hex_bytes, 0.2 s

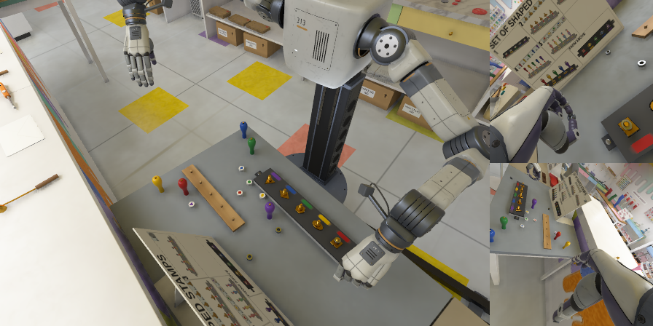R -327 525 826, 0 100 0, 7 0 -100, 96, tips 15 -12 123, 21 106 124, 4 106 125, -13 107 122, -28 104 102. L 212 711 240, 0 100 -1, 84 0 55, 4, tips 18 -33 106, 18 -58 108, 6 -45 64, -10 -42 58, -21 -41 52. Base. Camera 1638, -4 77 63, 100 5 0

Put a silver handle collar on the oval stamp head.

8008008008008008000008008008008008008008008008008008008008008008009FE89E7FE800800800FFF800800800800800800800800800800800800800800800800800800
